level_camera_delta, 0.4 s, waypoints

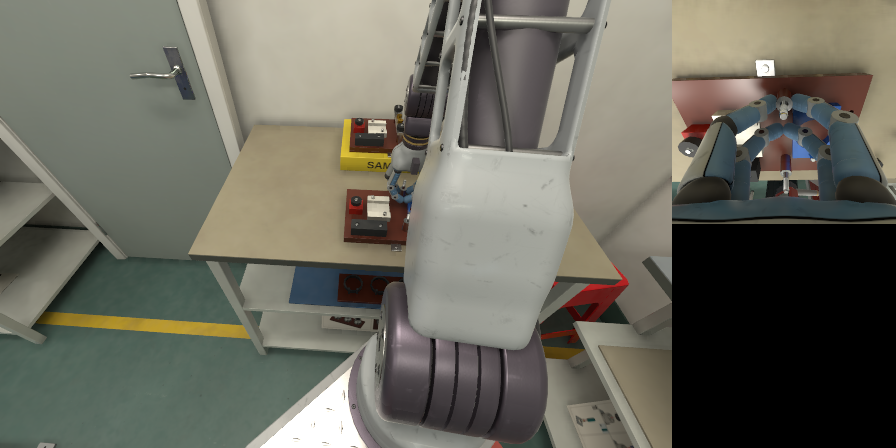R 174 496 558, 0 100 1, 100 0 -7, 13, tips 18 -14 147, 18 15 147, -18 6 144, -18 -8 145. Base. Camera 543, 0 74 67, 100 0 0

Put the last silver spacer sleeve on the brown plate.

R500500500500500500505t500496500i500504500m500504500r500496500 B500500500
